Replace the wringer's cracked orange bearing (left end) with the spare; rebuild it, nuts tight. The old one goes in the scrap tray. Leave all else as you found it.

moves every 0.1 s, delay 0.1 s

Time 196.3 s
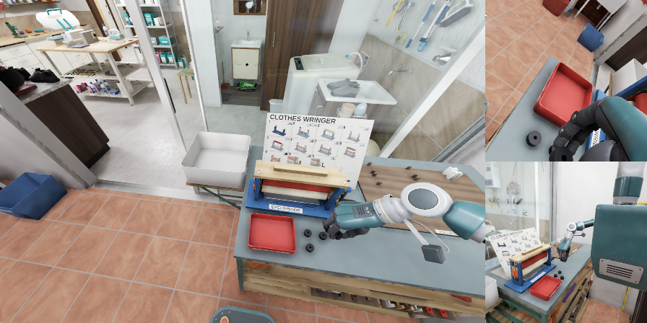C546 R571632297500600499406501534018t515530625i524562625m507563625r490543556l478541551e625556222

R497538496501520500500
R499538498501509500500
R499532499
R499522499
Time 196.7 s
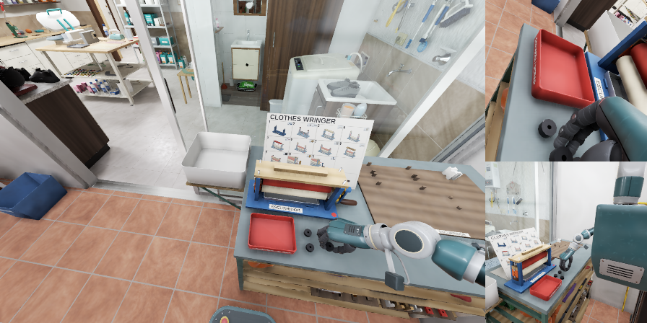C546 R570647295500600499417501556018t515530625i524562625m507563625r490543556l478541551e626557225

R498514499e499504506
R498509499e499504502
R498505499e499503500
hold
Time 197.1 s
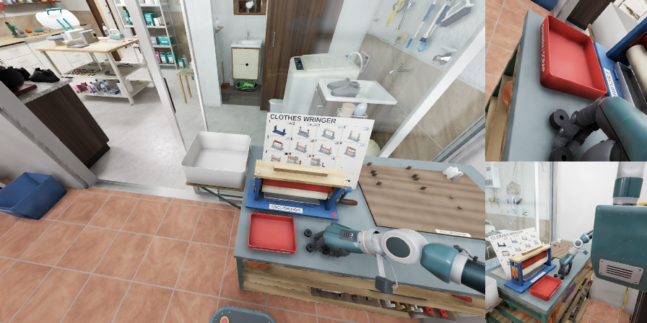C546 R570653295500600500417500556018t515530625i524562625m507563625r490543556l478541551e625558227

hold
hold
Rt502511497i499496499m499496499
R499500499t501504499i500499499m500498499
Rt500499500i500501500m500501500
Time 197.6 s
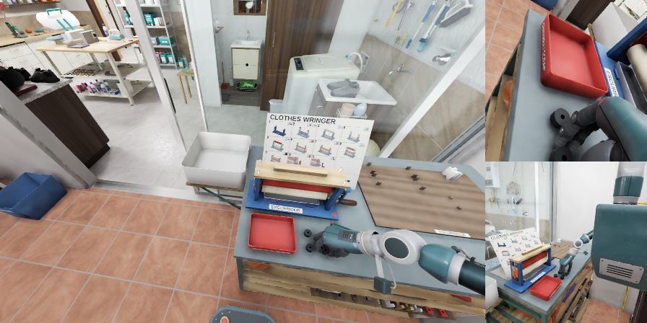C546 R570653295500600500417500556018t515530625i524562625m506563625r490543556l478541551e626559227

Rt500499500i500501500
Rt500498500i500502500m500502500
Rt500498500i500502500m500502500
Rt500494500i500506500m500506500r500499501l500499501
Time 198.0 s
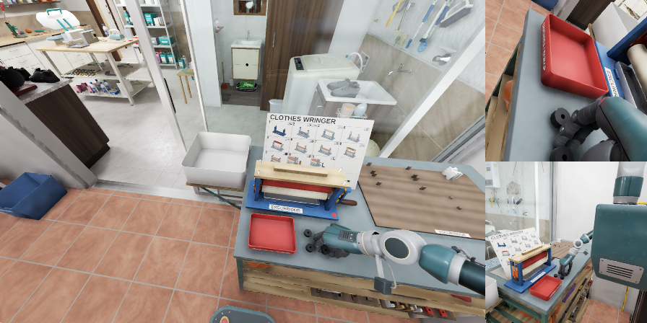C546 R570653295501600500417501556023t515528625i524565625m506566625r490543556l478541551e626559227

R498499500t500494500i500506500m500506500r500499502l500499504
Ri500505500m500504500r500498506l500499503
Rt500498500r500499504l501499506
R498498499l501499504
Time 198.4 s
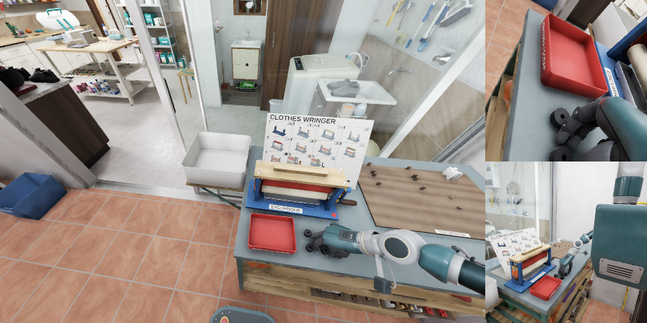C546 R570653295501600500417501556034t515522625i524571625m506571625r490541560l478540555e625559227

R498492499r500498503l501499504
R499484499r500498503
R499474499r500499503
R498468498r500500502l500500501
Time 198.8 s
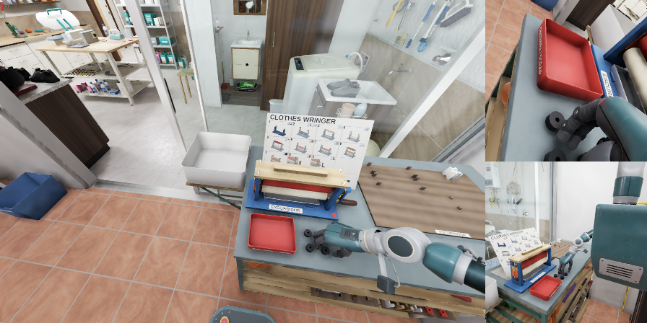C546 R570647295501600500417500556034t515522625i524571625m506571625r490539564l479539559e625558223

R498471499
R498479499r500501501
R499489500r500501501
Rr500501501
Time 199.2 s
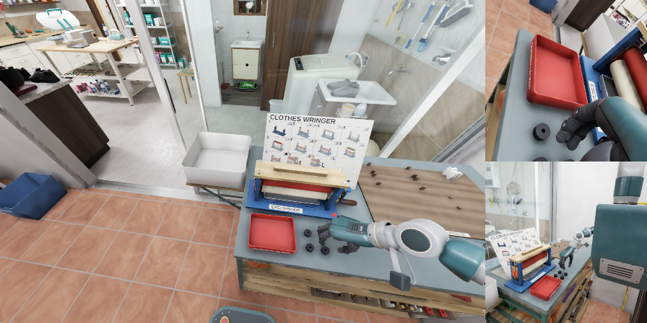C546 R570638295501600500417500556034t515522625i524571625m506571625r490540565l478539560e625557218

R499500499
hold
Ri500501500
Rt500497501i500506502m500502501r500500501
Rt500487502i499517503m500511502r500498512l501499504
Rt500475500i498524501m499523502r499508538l501500525
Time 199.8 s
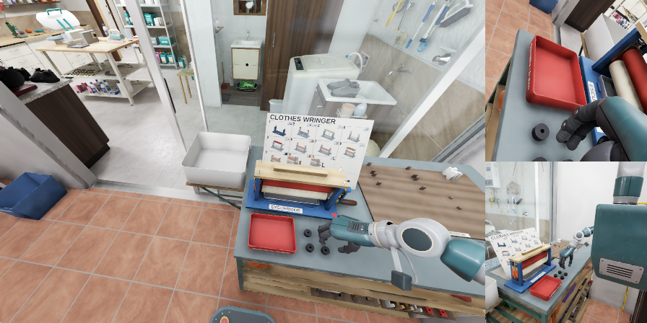C546 R570638295500600500417500556038t515520625i524575626m506572626r490540566l478539560e625557218

Rt500471498i497527497m498528500r495539554l497523546
Rt500478496i498519496m498525498r498565543l492558540
Rt500488497r499552520l492563518
Rr501527502l496540500
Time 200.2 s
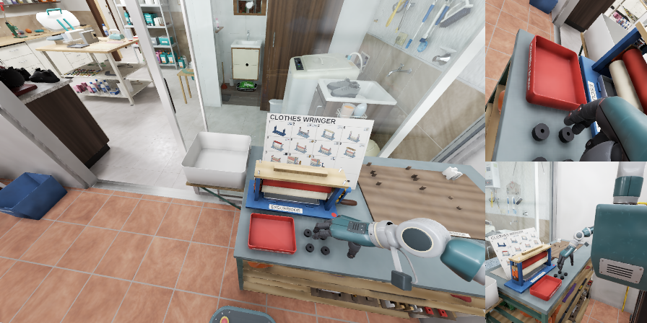C546 R570638295500600500417500556096t515490623i521604625m505603626r487585624l474574609e625557218

Rt500499500r500513498l500515495
Rr500509498
Rl500504498
R498497500500501500500t500509501i500492501m500496500r500497499l500497501
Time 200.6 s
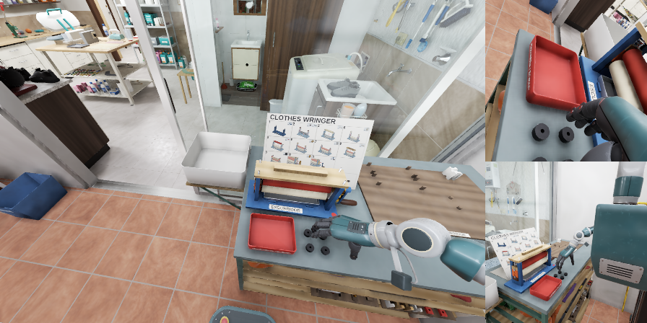C546 R570638295500600500417500556096t515488623i521606624m504606625r488606622l473599605e625557218

R497492503500503500500t500512501i500486501m500490500r500490500l500492503
R495483507501507500500t500512501i500485501m500488500r500488500l500492504
R493470513501512500500t500512500i500487500m500488500r500488500l500495503
R491460518500517500500t500513500i500487500m500488500r500488500l500493502
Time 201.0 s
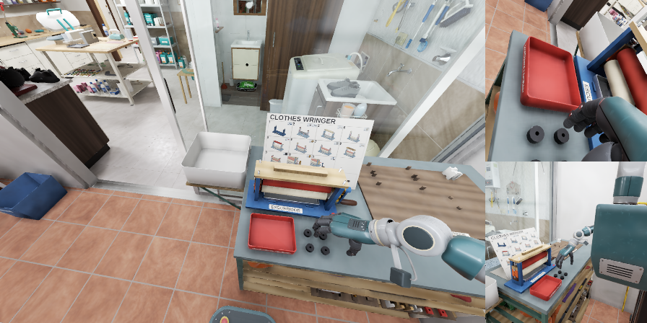C546 R569634297500600500421500562079t515500624i521591625m504596625r488596622l472593608e625556217

R490453521500520501500t500513500i500488500m500488500r500488500l500490501
R489450523500521501500t500513500i500488500m499488500r500488500l500489500
R488448524500522501500t500511500i500495500m499488500r500488500
R487450527501523500500t500509500i500495500m500488500r500489500l500492499
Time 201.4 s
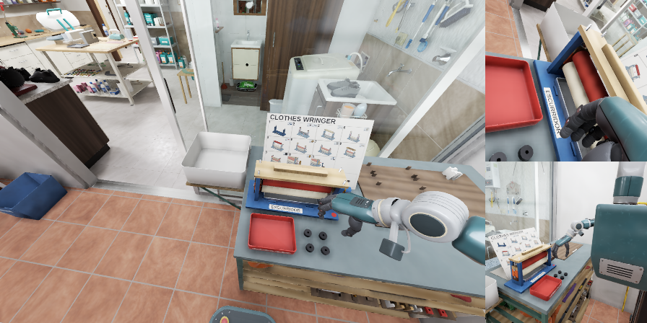C546 R566614307500600500442499581049t515515624i521576625m504581625r488581622l473580609e625555222

R485456532501524500500t500499500i500498500m501500500r500494500
R483465539500525501500t500503500i500494500m501500500r500496500e498485549
R480477546500525501500t500501500i500498500m500498500r500499500e493480560
R478487550501524500500m499497500
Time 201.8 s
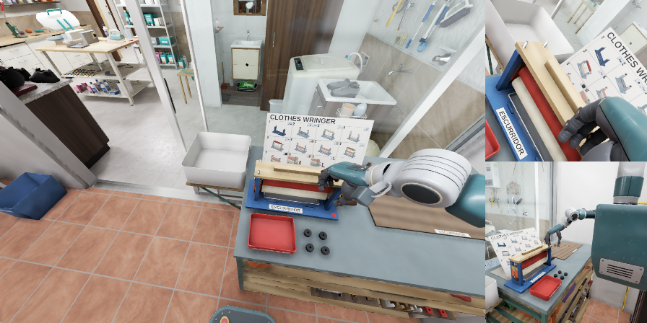C546 R560598322499600501473498596039t515520624i521571625m505577625r488572622l473574609e624549242

R477495551501523500500t499500500m499500500
R479501547501521500500t500501500i500499500m499500500
R484508536501518500500t500506499i500497499m500498499
R489514522501515500500t500501500i499500500m500497500
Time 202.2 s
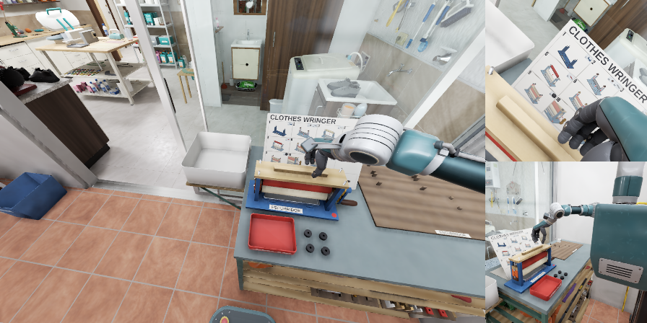C546 R552596342500600502504498600036t515521624i521571625m503574625r488572622l473574609e616545266

R495520509500510500500i500501500
R497522502500505500500e496506508
R499520499
R499515499
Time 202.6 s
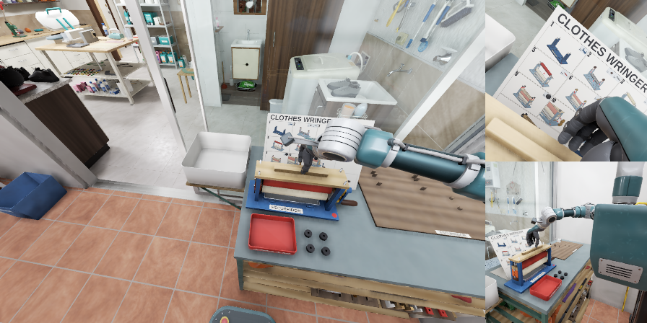C546 R551604346500600503517497599034t515522624i521571625m504572625r488572622l473574609e613547271

hold
R499502499
hold
hold
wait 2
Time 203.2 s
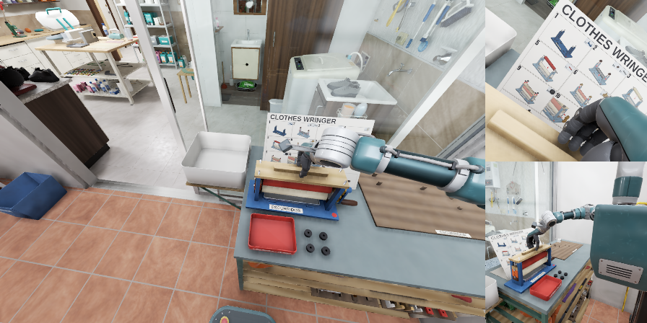C546 R551607346500600503516497599034t515522624i521571625m504572625r488572622l473574609e613548271

hold
R499500499
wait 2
R499501500t500501500i500499500m500499500r500499500l500499500
R498502500499500500500t500505500i500495500m500495500r500495500l500495500
R498502500
Rt500505500i500495500m500495500r500495500l500495500
Rt500504500i500495500m500495500r500495500l500495500
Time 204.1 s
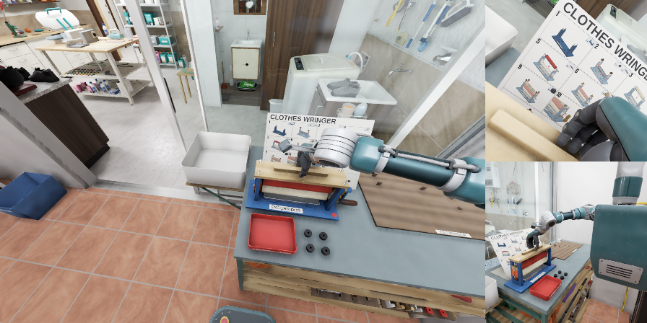C546 R551608346500600502517498599026t515526624i521567625m504567625r488568622l473570609e613548272

Rt500504500i500495500m500495500r500495500l500495500
Rt500504500i500495500m500495500r500495500l500495500
Rt500504500i500495500m500495500r500495500l500496500
Rt500505500i500495500m500495500r500495500l500495500
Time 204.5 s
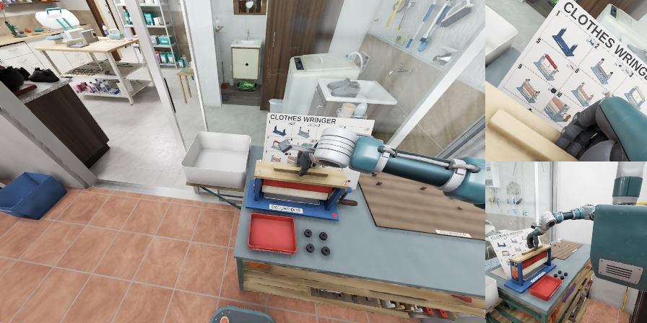C546 R551608346500600502516498599017t515530625i521562626m504562626r488562622l472564609e613548272

Rt501506498i500498499m500499499r500499500l500495500
Rt501513496i499495498m501498498r500498499
Rt502518494i499493497m501497498r500497499
hold
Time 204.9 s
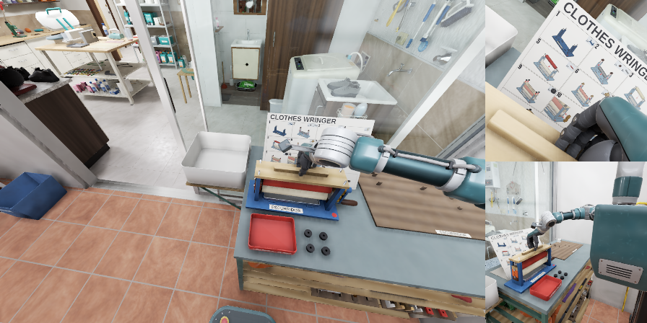C546 R551608346500600502516498599014t515532624i521561625m504561625r488561622l472559609e613549272

Ri500491497m500495498l500499500
hold
R499498499
R499493499t501517494
R499487499
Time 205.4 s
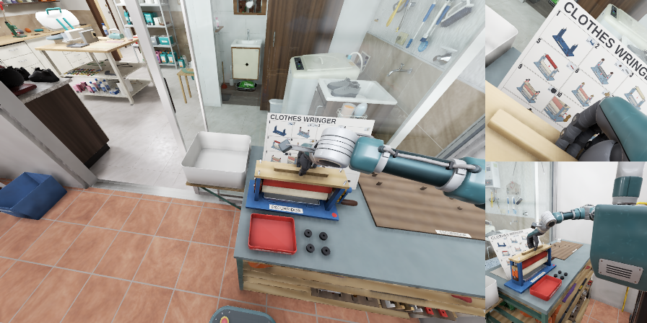C546 R551607346500600502516498599013t515532624i521560625m504561625r487561622l472558609e613548271

R498481499
R499477498
R501473498
R506473497500500499500r501495498
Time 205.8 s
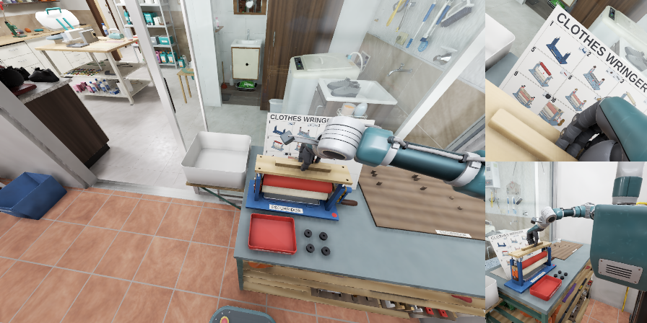C546 R551598346500600502516498599013t515532624i521560625m504561625r487560622l472558609e613545270

R521480494e511492479
R536488491500499500500
R549495488r500498499
R555498486
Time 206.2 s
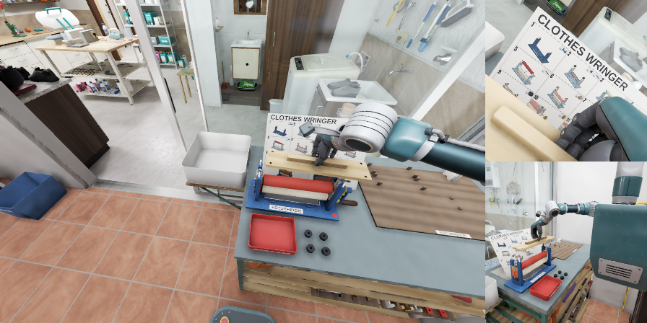C546 R565593343500600502515498599013t516533624i521561625m504560625r488559622l472558609e619545258

R556499486
R556498486501499499500
R556498486
R556499486
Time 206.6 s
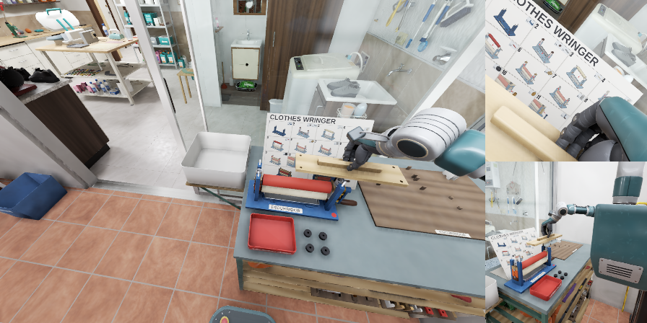C546 R588593338501600502514498599013t516533624i521561625m504560625r488560622l472558609e624550239

R556499486
R556499486
R556499486
R555501486501499500500t499516495i499490497m500496499
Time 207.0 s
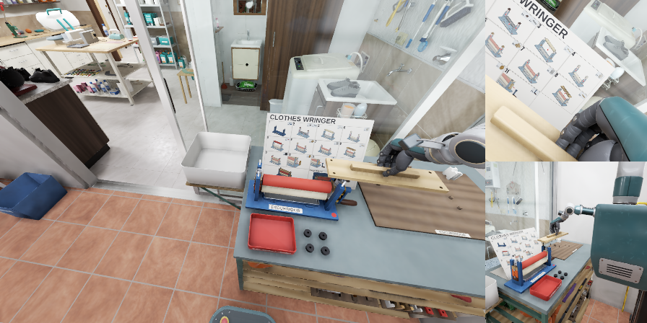C546 R612594332500600502514498599013t516533624i521561625m504560625r488560621l472558609e625553227

R555507486
R553515487
R548525488
R543533489500500499500
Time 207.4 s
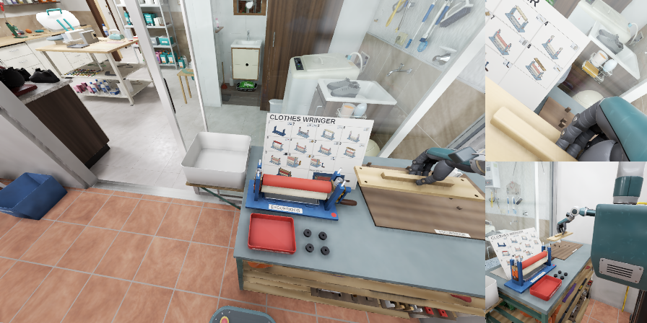C546 R634600327500600503513497599013t516532624i521561626m504560625r488560622l472558609e625554220

R539539490
R537542491
R536544491501499500500
R535543491
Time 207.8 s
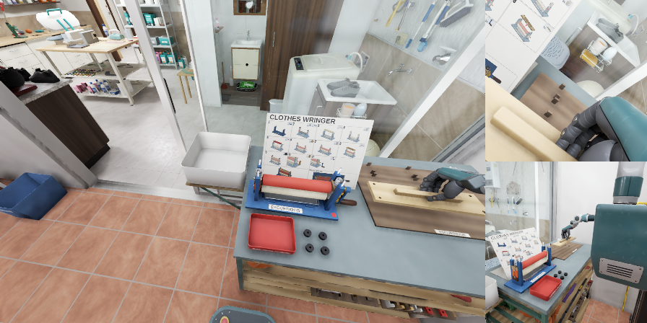C546 R650618324500600503512497599013t516532624i521561626m504560625r488560622l472558609e625555221

R533543491
R529543492500500499500
R518543494
R506540497e500505523
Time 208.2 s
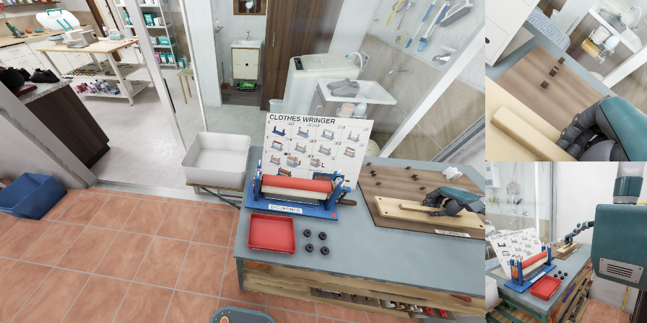C546 R663636321500600503512497599013t515532624i521561626m504560625r488560622l472558609e625558228

R499532499
R498521500
R497516498
R498509499
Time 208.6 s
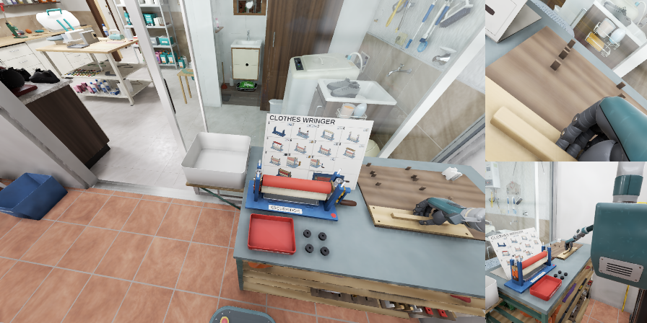C546 R663649321500600503512497599013t515532624i521561626m504560625r488560622l472558609e625561234

R498503499t498516494
hold
R498502499
hold
R499498499500500500500
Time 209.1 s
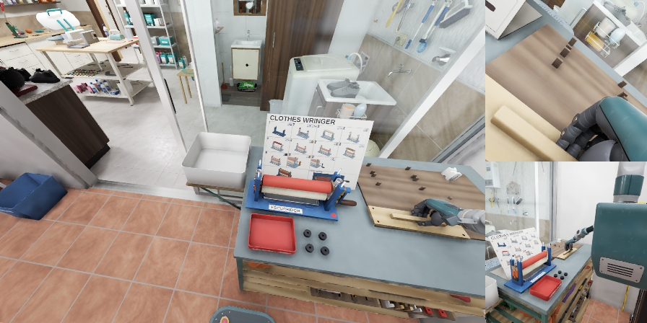C546 R664649321500600504512496599013t515532624i521560625m504560625r488559621l472558609e625561235

hold
hold
hold
hold
R498497499
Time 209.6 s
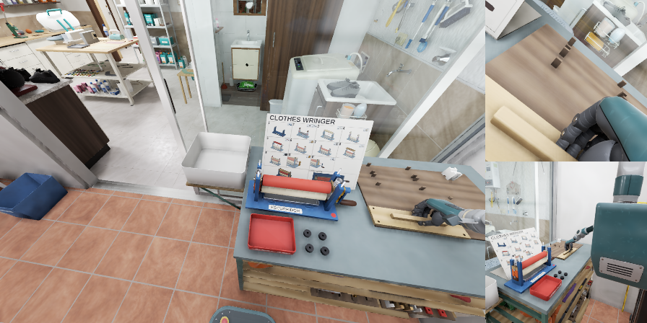C546 R663649321500600504512496599013t515532624i521560625m504560625r488560621l472558609e625561234

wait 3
R498499499t499512497i500493498m500497499r500498499
R497500499t500504499i500498499m500499499r500499500
R497502498t500499500i500501500m500501500r500501500
R497502498t500499500i500501500m500502500r500502500l500502500
Rt500498500i500502500m500502500r500502500l500503500
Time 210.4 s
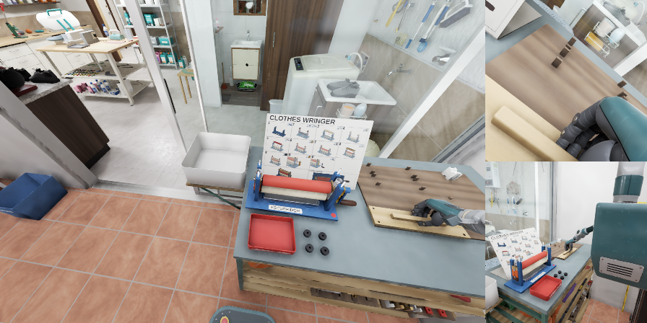C546 R663649321500600504512496599016t515531624i521562626m504562625r487561622l472558609e625561234

Rt500497500i500502500m500502500r500503500l500504500
Rt500493500i500507500m500506500r500507500l500508500
Rt500488500i500509500m500509500r500510500l499513500
Rt501487501i500507500r500508500l500511500
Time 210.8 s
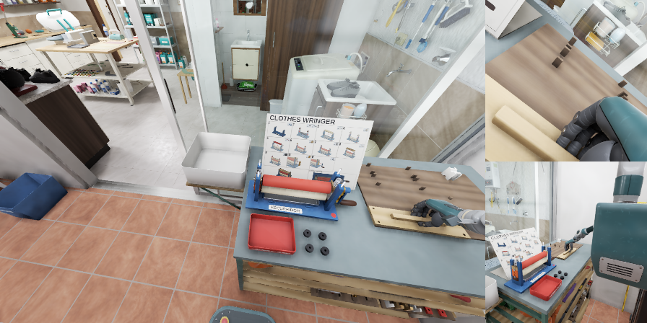C546 R663649321500600504512496599025t515528623i521568626m503567625r487568622l472566609e625561234

Rt501488501l500507500
R497499498t501490501l501503500
R497492498
R498483498499499500500
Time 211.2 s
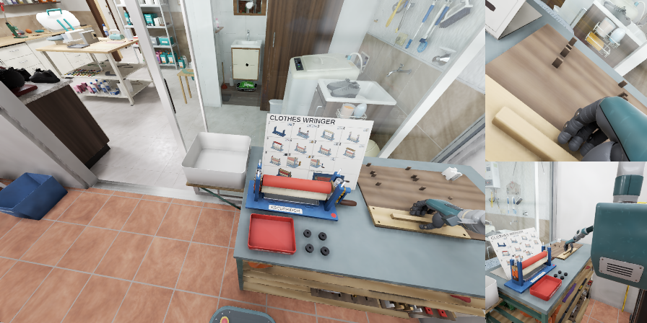C546 R663649321500600503512497599041t516516624i521572626m503572625r487572622l472574609e625561234

R497471499500495500500t499503500
R493464500500490500500t499507500
R480462504500483500500
R467465507500477500500
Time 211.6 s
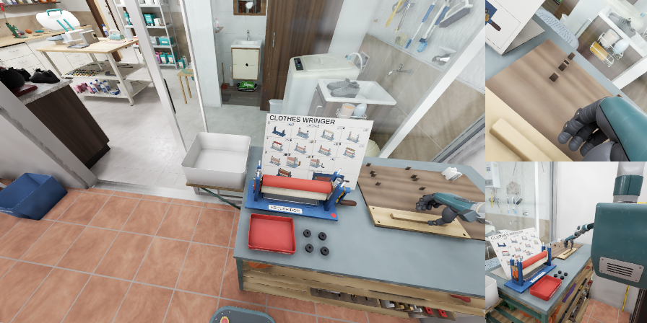C546 R660636322500600503498497600037t515520624i521572626m503572625r487572622l473574609e625558230

R456467510500473500500t500502500
R452467511499472500500
R450466512499471500500
R450467512499470500500
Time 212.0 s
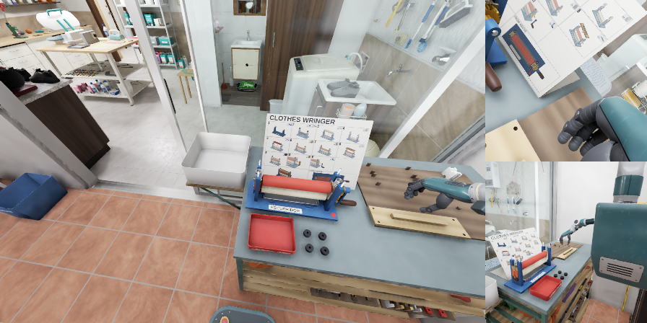C546 R642622326499600502460498592035t515522624i521572626m503572625r487572622l473574609e625556230

R449467511500470500500
R449467512500470500500
R449467511500471500500
R449468512499471500500
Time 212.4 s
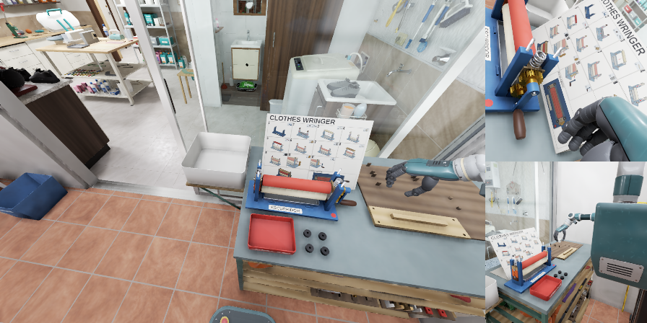C546 R622609331499600502426498567035t515522624i521572626m503572625r487572622l473574609e625555238

R448471512499470500500
R446474513500470500500
R445481513500470500500
R445488512500471499500
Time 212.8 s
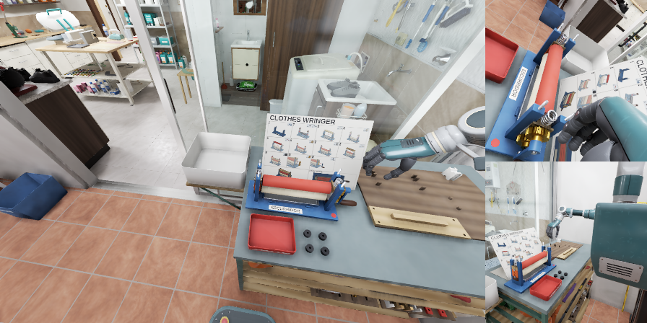C546 R601599336499600501405499530035t515522624i521572626m503572625r487572622l473574609e622554252

R452498510500474499500
R462508508499477500500
R478521504499484500500
R491531501500490500500
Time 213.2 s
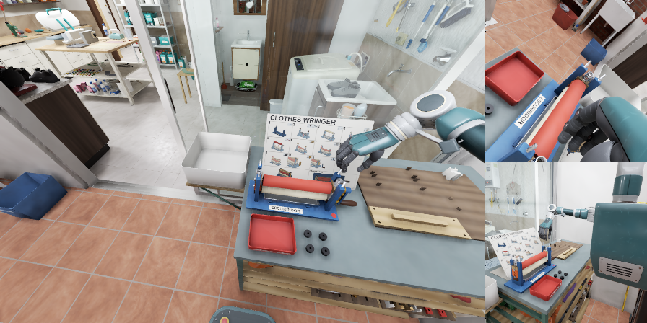C546 R586601340500600500400500497035t515522624i521572626m503572625r487572622l473574609e617555264

R498534498
R499529499e499492503
R499522499
R499515500
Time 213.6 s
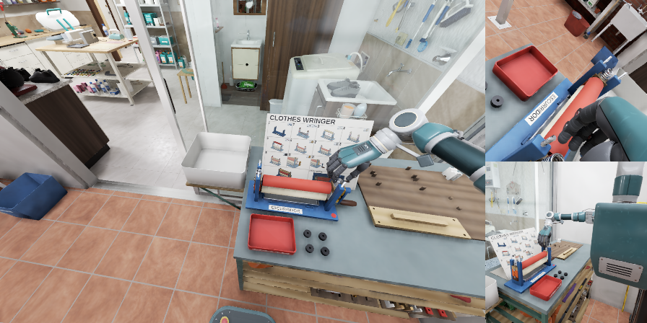C546 R585614340500600500400500494035t515522624i521572626m503572625r487572622l473574609e616555266

R498510499
hold
hold
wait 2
R498499498500499500500t500503500i500496500m501497500r500497500l500497500
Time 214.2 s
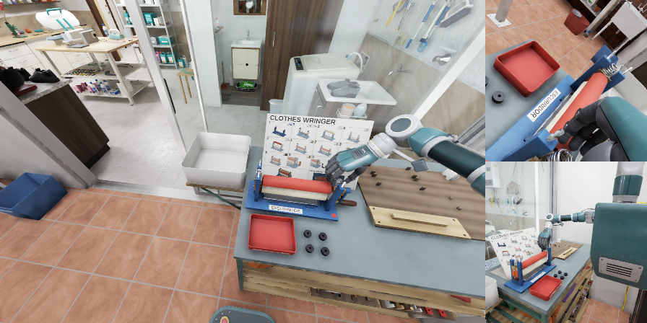C546 R585616340500600500400500494035t515522624i521572626m503572625r487572622l473574609e616556266

R497499498t500505500i500494500m501495500r500495500l500495500
R497499498500499499500t500505500i500494500m500495500r500495500l500495500
Rt500505500i500494500m500495500r500495500l500495500
Rt500504500i500494500m500495500r500495500l500495500
